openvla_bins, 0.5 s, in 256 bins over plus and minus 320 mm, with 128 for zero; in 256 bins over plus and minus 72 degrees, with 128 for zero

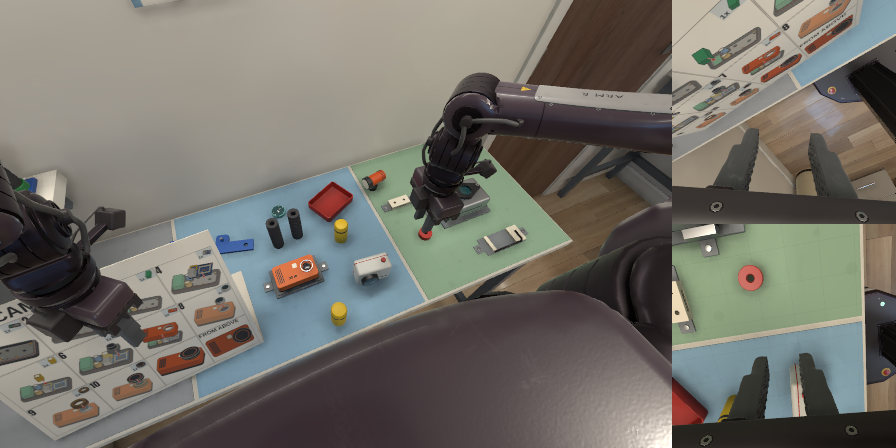R 191 -7 660, 0 54 84, 31 80 -51, 25. L -305 152 425, -5 68 73, 96 22 -14, 42. Base. Camera 718, 0 -54 -84

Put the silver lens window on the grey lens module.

128 128 128 128 128 128 59 84 161 140 139 113 102 98 128 128 128
